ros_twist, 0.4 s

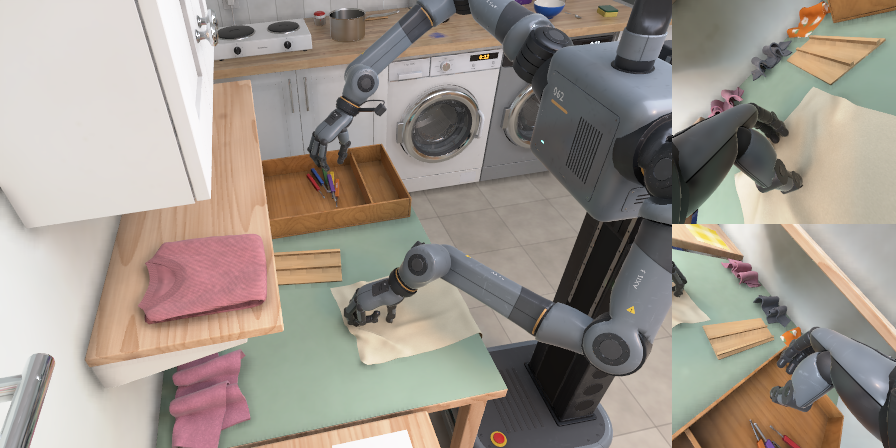R 549 -337 1024, 1 -1 -100, 93 37 1, 30, tips 16 24 124, 26 70 125, 6 70 124, -15 70 121. L 525 45 837, 1 -1 -100, -98 18 -1, 60, tips 17 -9 124, 27 -85 125, 6 -85 125, -13 -41 67. Base. Camera 681 720 1699, -9 -76 -64, -99 16 -5

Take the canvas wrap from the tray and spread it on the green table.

right_twist: {linear: {x: -0.004, y: -0.046, z: -0.022}, angular: {x: 0.00, y: 0.02, z: -0.10}}
right_gripper: {position: 0.030}
right_thumb: {thumb_x: 0.000, thumb_y: 0.000, thumb_z: 0.000}
right_index: {index_x: 0.000, index_y: 0.000, index_z: 0.000}
right_middle: {middle_x: 0.000, middle_y: 0.000, middle_z: 0.000}
right_ring: {ring_x: 0.000, ring_y: 0.000, ring_z: 0.000}
left_twist: {linear: {x: 0.000, y: -0.001, z: 0.020}, angular: {x: 0.00, y: 0.00, z: 0.00}}
left_gripper: {position: 0.045}
left_thumb: {thumb_x: 0.001, thumb_y: -0.008, thumb_z: -0.002}
left_index: {index_x: -0.001, index_y: 0.007, index_z: -0.001}
left_middle: {middle_x: 0.000, middle_y: 0.009, middle_z: -0.003}
left_ring: {ring_x: 0.000, ring_y: 0.000, ring_z: -0.005}
cmd_vel: {linear: {x: 0.000, y: 0.000}, angular: {z: 0.000}}
